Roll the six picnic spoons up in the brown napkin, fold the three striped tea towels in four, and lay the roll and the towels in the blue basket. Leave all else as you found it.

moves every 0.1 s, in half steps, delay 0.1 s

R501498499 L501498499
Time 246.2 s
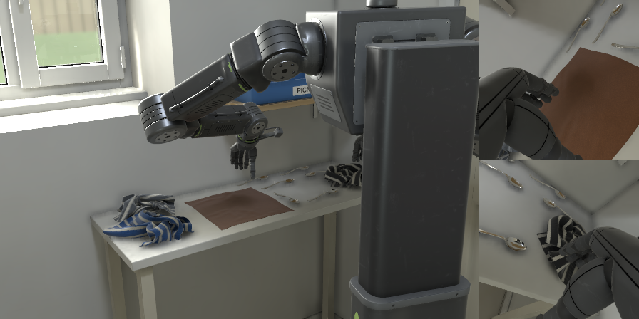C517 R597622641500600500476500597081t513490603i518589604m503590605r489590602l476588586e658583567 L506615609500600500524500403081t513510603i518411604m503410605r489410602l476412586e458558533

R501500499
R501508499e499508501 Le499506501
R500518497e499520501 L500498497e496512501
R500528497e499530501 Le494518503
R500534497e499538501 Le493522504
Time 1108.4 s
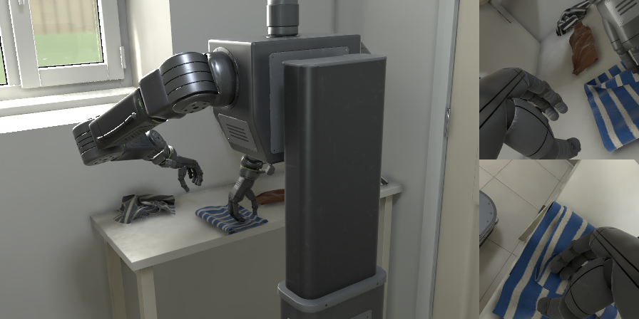C517 R505648606529595512413531461030t513518605i518560605m503561605r489561602l476562592e583580609 L463629621516598514428521434030t513482604i518440605m503440605r489439602l477437592e421570532

R515498508
R517500506
R517500506
R517500506
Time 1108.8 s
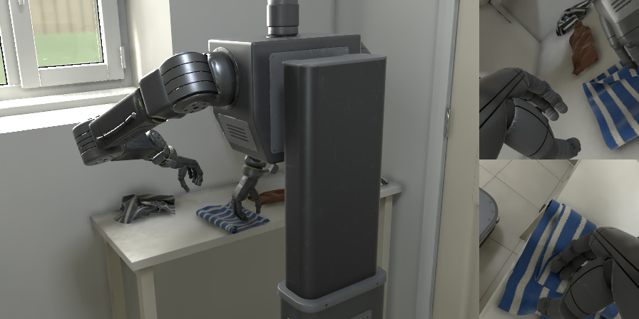C517 R508648608529595512413531461030t513518605i518561605m503561605r489561602l476562592e586579609 L463629621516598514428521434030t513482604i518440605m503440605r489439602l477437592e421570532

R517502509
R517502509
R518502508i500500501
R517500506
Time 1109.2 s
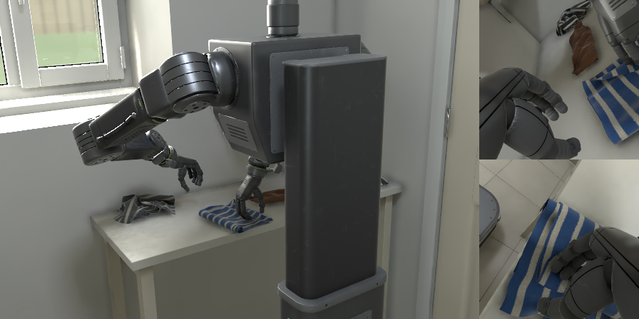C517 R510649609529595512413531461030t513518605i518561605m503561605r489561602l476562592e588578609 L463629621516598514428521434030t513482604i518440605m503440605r489439602l477437592e421570532

R515498505
R510498505
hold
R503500500
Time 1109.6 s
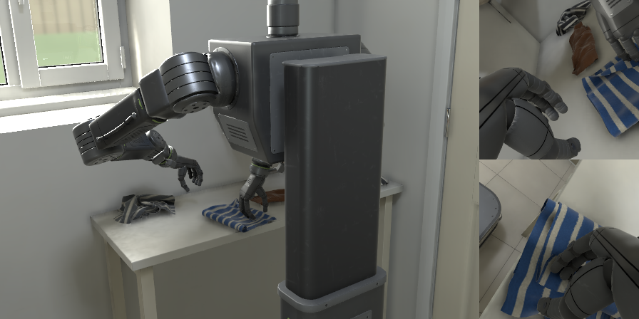C517 R513648610529595512413531461030t513518605i518560606m503561605r489561602l476562592e590577609 L463629621516598514428521434030t513482604i518440605m503440605r489439602l477437592e421570532

hold
hold
R503486500
R506474500
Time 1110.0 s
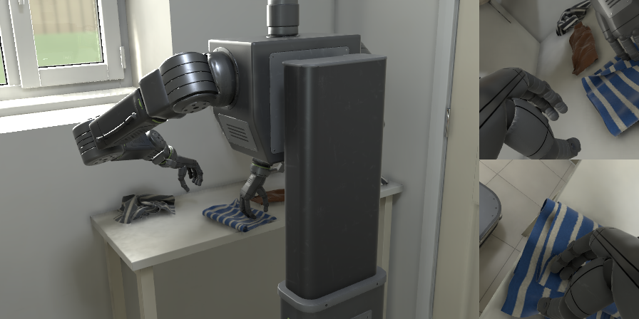C517 R513648611529595512413531461030t513518605i518560606m503561605r489561602l476562592e590577609 L463629621516598514428521434030t513482604i518440605m503440605r489439602l477437592e421570532

R507464502
R507460502
R507460502
R507462502
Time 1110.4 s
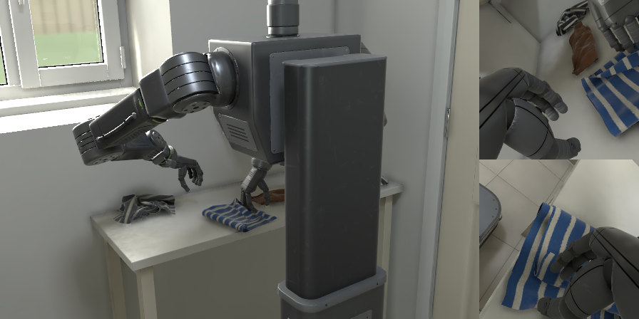C517 R514642611528595513413531461030t513518605i518561606m503561605r489561602l476562592e592575610 L463629621516598514428521434030t513482604i518440605m503440605r489439602l477437592e421570532

R504474502500500500500
hold
hold
hold
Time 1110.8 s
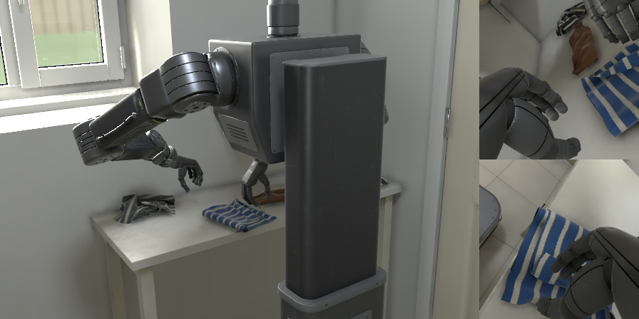C517 R515639612528595513413531461030t513518605i518561606m503561605r489561602l476562592e593573611 L463629621516598514428521434030t513482604i518440605m503440605r489439602l477437592e421570532

hold
R493502496497498508500t500502500i500499500m500498501r500499500l500499500
R485506492494496514500t500503500i500497500r500497500l500498500
R478508491491494520500t500504499i500496499m500499500
R476508489490494521500t501510498i500493499m500498499r500497500l500497500
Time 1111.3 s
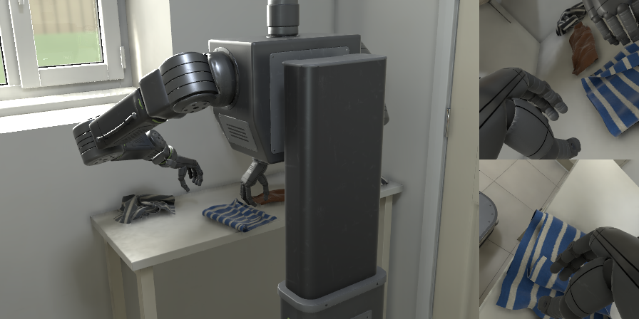C517 R513639611524597511412526459027t513520605i518559606m503559606r489559602l476561592e594573610 L463629621516598514428521434030t513482604i518440605m503440605r489439602l477437592e421570532

R476508489491494522500t500502500i500498500
R476510492491494522500t500505499i500497499m500497499r500497500l501497500
R476510492491494522500t499498501i500500501m500499500
R476510492490494521500t500501500i500499500r500497500l500497500
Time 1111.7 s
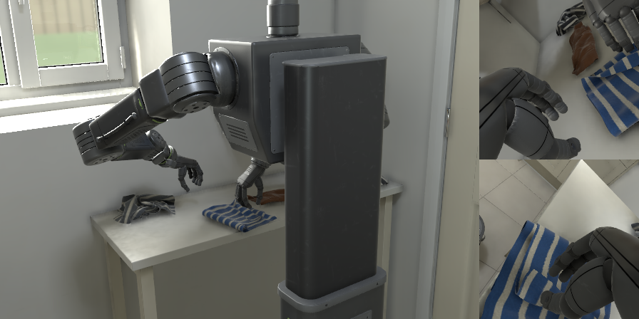C517 R508641610511599505412512455017t513525604i518554605m503557605r489556602l477558592e594575609 L463629621516598514428521434030t513482604i518440605m503440605r489439602l477437592e421570532

R475508491490492521500t500506498i500496499m500499500
R478508491491494520500t500501501i500499500m500496501
R483506491494496514500t500504499i500497499m500499500
Rt500497501i500501500m500499500
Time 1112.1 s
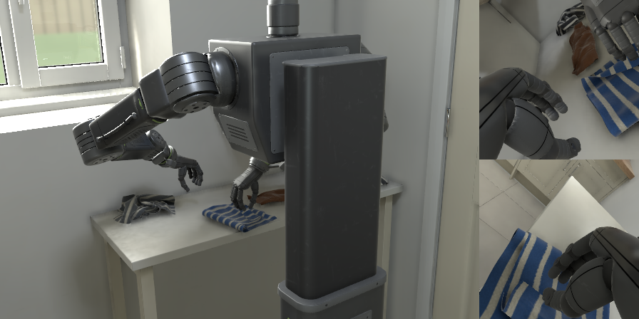C517 R504643608499600499413498451013t513528604i518552605m503555605r489554602l477556592e593577608 L463629621516598514428521434030t513482604i518440605m503440605r489439602l477437592e421570532

Rm500499500
Ri500502501
hold
Rm500499500
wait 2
R501506499
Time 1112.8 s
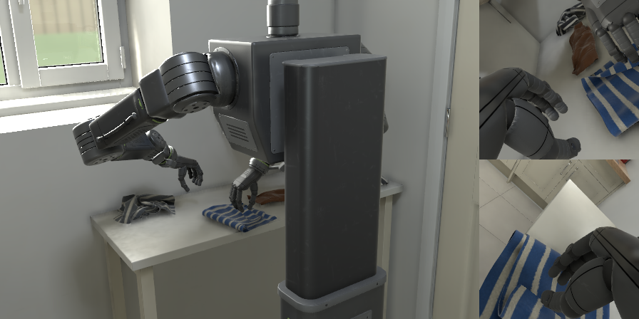C517 R503643608497600498413496451015t513526604i518553605m503553605r489554602l477556592e593578607 L463629621516598514428521434030t513482604i518440605m503440605r489439602l477437592e421570532

R501514499500498500500
R501520499
R500520497
R500520497
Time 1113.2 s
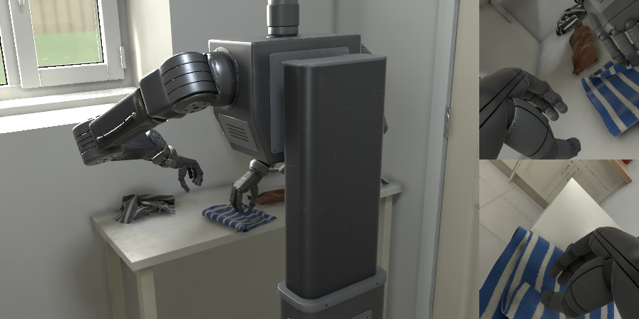C517 R503646608497600498414496450015t513526604i518553605m503553605r489554602l477556592e592579607 L463629621516598514428521434030t513482604i518440605m503440605r489439602l477437592e421570532

R500520497
hold
hold
hold
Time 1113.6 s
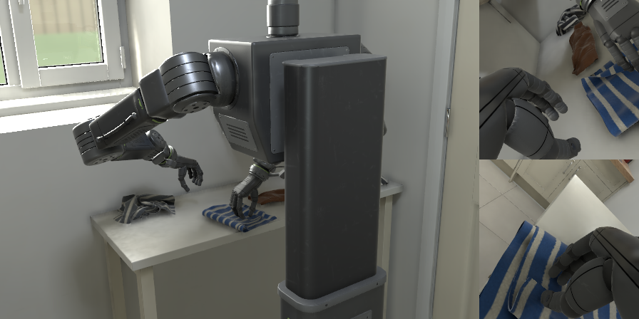C517 R503649608497600498414496450015t513526604i518553605m503553605r489554602l477556592e591581606 L463629621516598514428521434030t513482604i518440605m503440605r489439602l477437592e421570532

hold
R501500499
R501502499
hold
R499504499
hold
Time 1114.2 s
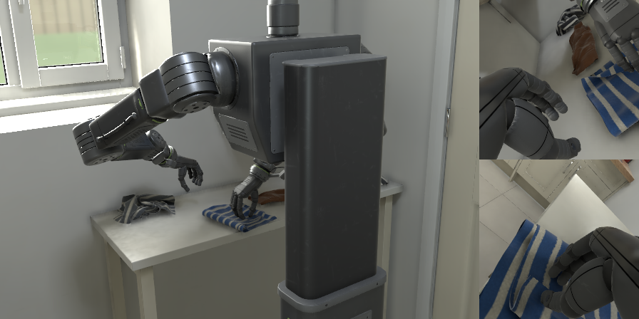C517 R503649608497600498414496450015t513526604i518553605m503553605r489554602l477556592e591581606 L463629621516598514428521434030t513482604i518440605m503440605r489439602l477437592e421570532

R500504497
R500504497
hold
R501504499t500498500i500502500m500502500r500502500l500502500
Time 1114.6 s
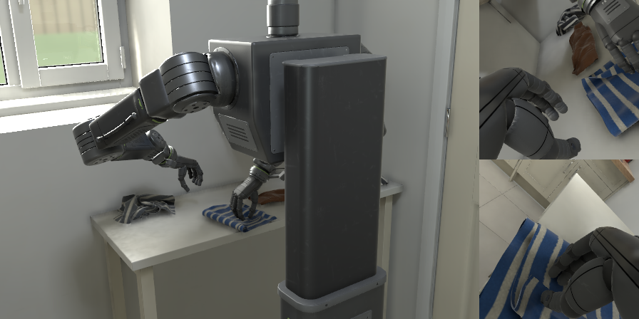C517 R503650608497600498414496450015t513525604i518553605m503553605r489554602l477556592e591581606 L463629621516598514428521434030t513482604i518440605m503440605r489439602l477437592e421570532

Rt500497500
R504504499t500495501i500503500m500504500r500504500l500503500
R506504500t500494501
R507504502t500491501i500504500m500504500r500504500l500504500
R507502502t500490501
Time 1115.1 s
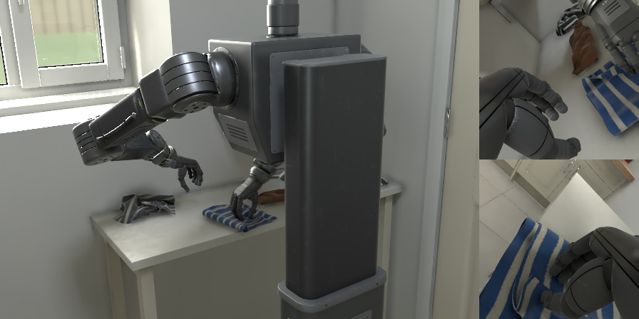C517 R503650608497600498414496450019t513525604i518556605m503557605r489557602l477558592e591581606 L463629621516598514428521434030t513482604i518440605m503440605r489439602l477437592e421570532

R508502503t500488501i500504500m500504500r500504500l500504500
R508504503t500488501
R508504503t500488500i500504500m500504500r500504500l500504500
R508504500t500489500r500502500
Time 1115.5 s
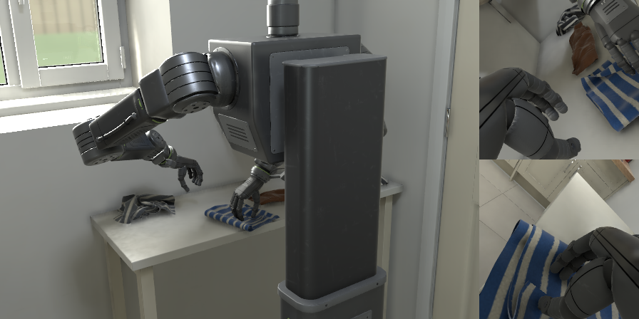C517 R504650609497600499414496450030t513518604i518560605m503561605r489561602l477563592e591581606 L463629621516598514428521434030t513482604i518440605m503440605r489439602l477437592e421570532

R508504500t500488500i500504500m500504500r500503500l500504500
R508502500
R508504503t501490500i500504500m500504500r500504500l500504500
R508504503
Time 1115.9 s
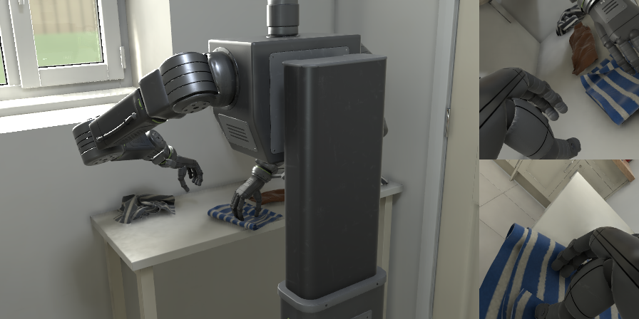C517 R505650609497600499414497450042t512510604i518564605m503565605r489565602l477567592e592581606 L463629621516598514428521434030t513482604i518440605m503440605r489439602l477437592e421570532

R507504502t501492500i500504500m500504500r500504500l500504500
R508504500
R508504500t500492500i500505500m500504500r500504500l500503500
R508504500i500505500
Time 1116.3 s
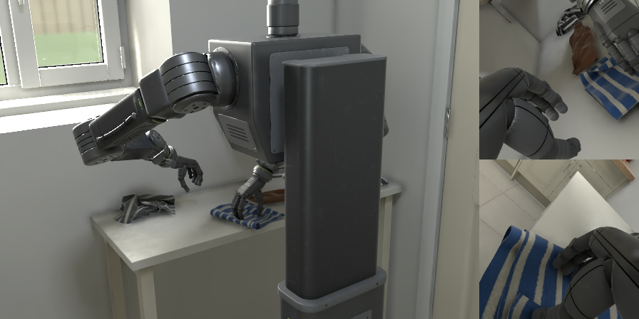C517 R506650610497600499414497450050t513506604i518568605m503569605r489569602l476571592e592580606 L463629621516598514428521434030t513482604i518440605m503440605r489439602l477437592e421570532

R508504500t500492499i500507500m500504500r500504500l501503500
R507504502i500507500
R507504502t501491499i500508499m500504500r500504500l501502499
R507502502i499506499l500502499
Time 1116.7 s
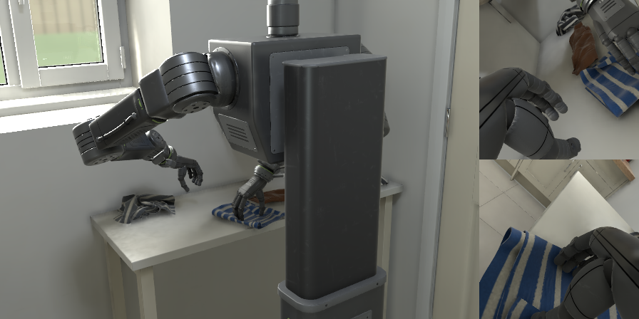C517 R507650610497600499414497450058t513502604i518574606m503573605r489573602l477575592e593580606 L463629621516598514428521434030t513482604i518440605m503440605r489439602l477437592e421570532

R508504500t500492499i499507499m500504500r500504500l499504499
R508504500t500493500
R508504500t500492500i500507500m500506500r500504500l499506498
R508504500
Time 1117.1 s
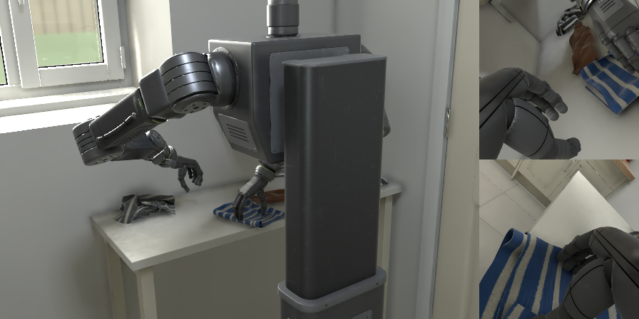C517 R508650611497600499414497450067t513499604i517580605m503576605r489577603l477577591e594580606 L463629621516598514428521434030t513482604i518440605m503440605r489439602l477437592e421570532

R508504503t501493499i501504500m500507500r500504500l500504498
R508504503i501501500m501506500
R508502503t501494498i501502500m501507500r500504500l500503498
R507502502m500506499
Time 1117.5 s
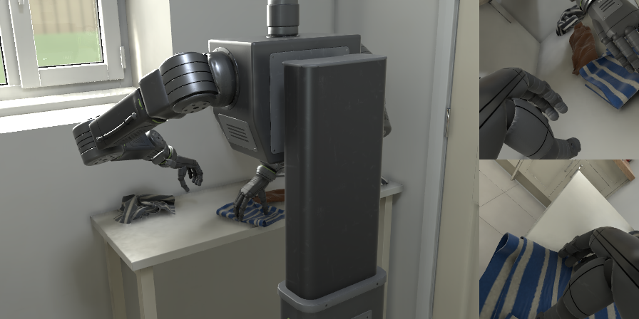C517 R509650611497600499414497450079t513493604i518586605m503582605r489581603l477580590e594580606 L463629621516598514428521434030t513482604i518440605m503440605r489439602l477437592e421570532

R507504502t500494498i500501500m500507499r500504499l499506497
R507502502i500499500
R506502500m500499500
Rt501499500m500496501
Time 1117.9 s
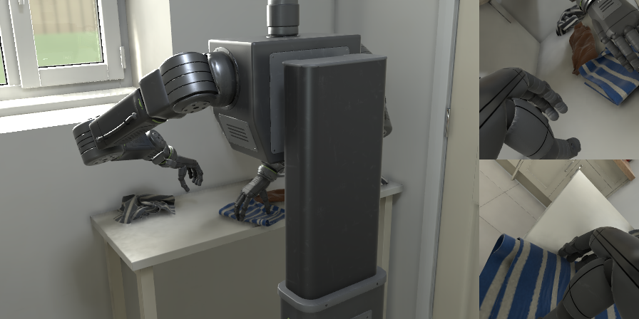C517 R510651612497600499414497450081t513488603i518587605m504590605r489585602l477583589e595579605 L463629621516598514428521434030t513482604i518440605m503440605r489439602l477437592e421570532

Rt501501500
Rt501503501l500502499
Ri500497501r500498500l500501500
Rt501513504i499490501m500495500r500493500l500496502
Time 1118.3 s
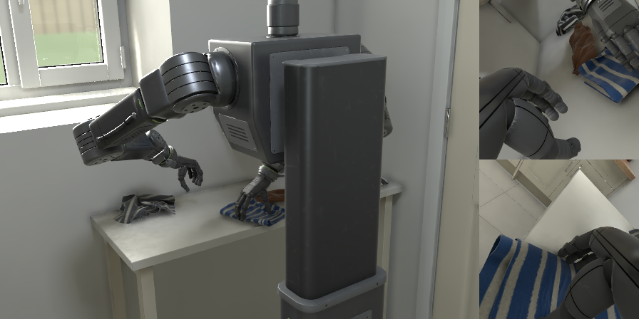C517 R510651612497600499414497450081t512488603i518586605m504586605r489586602l477584588e595579605 L463629621516598514428521434030t513482604i518440605m503440605r489439602l477437592e421570532

Rt501518504i499488501m500494500r500492500l500494503
Rt500514503i500493500m500496500
R500502497t500514503i500496500m500498500r500497500
Rt500508502i500499500r500497500l500498501
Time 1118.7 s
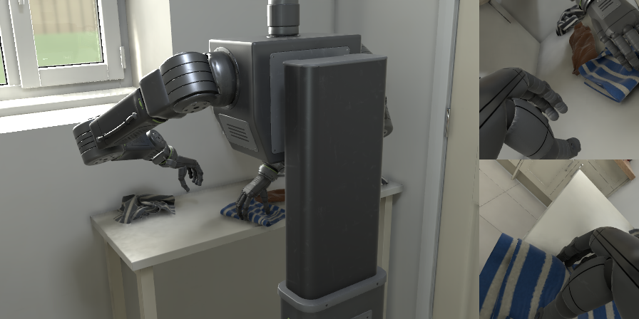C517 R510650612497600499414497450070t512495605i517575606m504581605r489579602l477579590e595579605 L464629621516598514428521434030t513482604i518440605m503440605r489439602l477437592e421570532

Rt500505501i500501500
Ri500501500m500499500r500497501l500498501
Rt501503501i500501500
Rt501503501i500501500
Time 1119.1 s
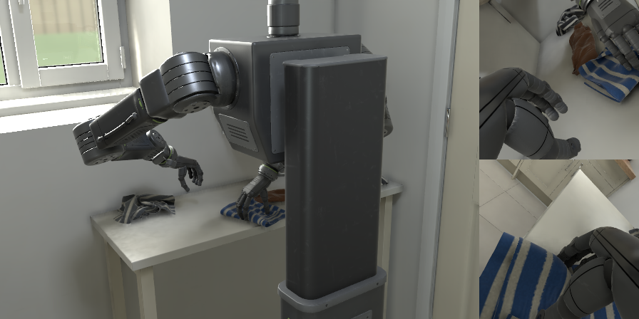C517 R510650612498600499413497450070t512496605i517575606m504581605r489576602l477577591e595579606 L464629621516598514428521434030t513482604i518440605m503440605r489439602l477437592e421570532

Rt501502500
Ri500501500m500501500
R500492494i500502500r500501500l500501500 L507498499
R503476492t500501500i500503500m500499500r500505500l500505498 L516498496501500501500
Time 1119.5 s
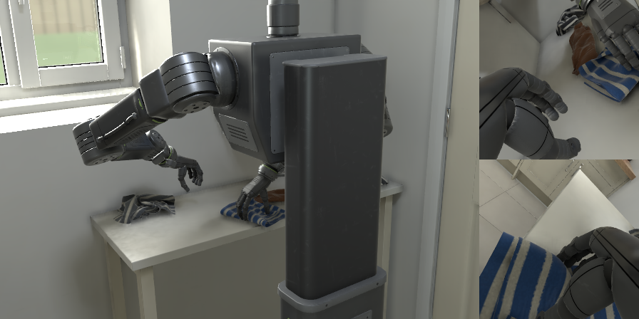C517 R510650612498600499414497450071t512494604i517576606m504580605r489575603l477576591e595579606 L463629621516598514428521434030t513482604i518440605m503440605r489439602l477437592e421570532

R507462490497502503500t501503501i500501500m500499500r500503500l500503499 L524498496501502501500
R512456492497504503500t501510502i500495500m500497500r500498499l500499500 L526496495
R521460496497510503500t501519502i500491500m500496500l500497501 L527496497500504503500
R528466501500514503500t500498499i500502499m500499500r501500500l499500500 L528496498497504506500
